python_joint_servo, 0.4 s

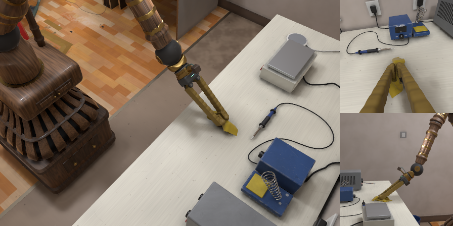R joints -23 34 118 38 -29 159, 946 288 828, 80 1 -60, 1 -100 0, 2. Camera 1204 -354 1778, -36 46 -81, 78 63 1
arm.servo_j([-0.401, 0.599, 2.067, 0.668, -0.508, 2.784])
arm.gripper.move(0.002)

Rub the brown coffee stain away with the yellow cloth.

arm.servo_j([-0.406, 0.575, 2.101, 0.665, -0.517, 2.792])
arm.gripper.move(0.000)
